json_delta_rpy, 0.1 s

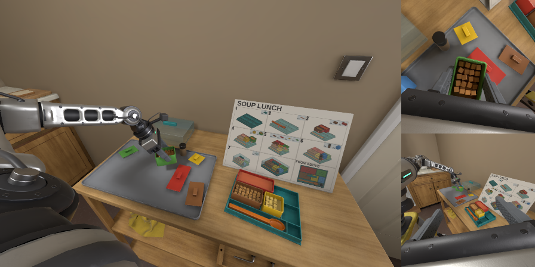R 302 -267 1147, 26 95 -15, 95 -22 21, 110. L 392 438 899, 37 -29 -88, -61 -79 0, 58. Base. Head 37 34. Camera 111 54 1304, 66 50 -56, 60 -80 0

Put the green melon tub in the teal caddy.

{"left": {"position": {"x": 8.5, "y": -23.5, "z": 6.9}, "rotation": {"roll": -0.1, "pitch": 0.2, "yaw": -1.9}, "grip": 0.47}}
